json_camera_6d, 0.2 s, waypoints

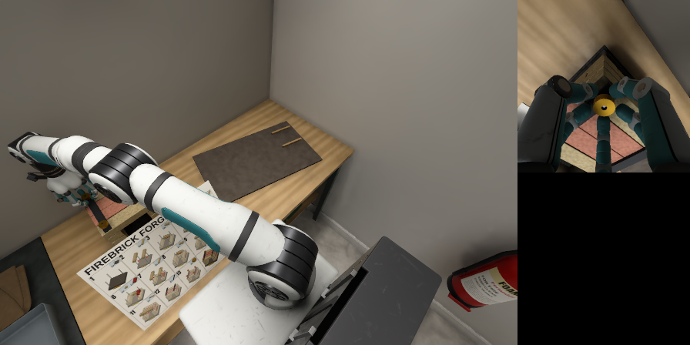R -624 85 839, 0 61 80, 80 -48 36, 34, tips 0 -25 146, 24 -8 146, 14 20 146, -15 20 146, -24 -8 146. Base. Camera 899, 0 -61 -79
{"arm": {"position": [-0.624, 0.085, 0.839], "rotation": [-0.601, -0.636, 0.485, 0.799, -0.478, 0.364], "gripper": 0.034, "thumb": [0.000, -0.025, 0.146], "index": [0.024, -0.008, 0.146], "middle": [0.014, 0.020, 0.146], "ring": [-0.015, 0.020, 0.146], "little": [-0.024, -0.008, 0.146]}, "base": [0.000, 0.000, 0.000]}

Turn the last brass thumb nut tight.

{"arm": {"position": [-0.625, 0.086, 0.839], "rotation": [-0.898, -0.349, 0.267, 0.439, -0.716, 0.543], "gripper": 0.035, "thumb": [0.000, -0.026, 0.147], "index": [0.024, -0.007, 0.146], "middle": [0.015, 0.020, 0.147], "ring": [-0.015, 0.020, 0.146], "little": [-0.024, -0.008, 0.146]}, "base": [0.000, 0.000, 0.000]}
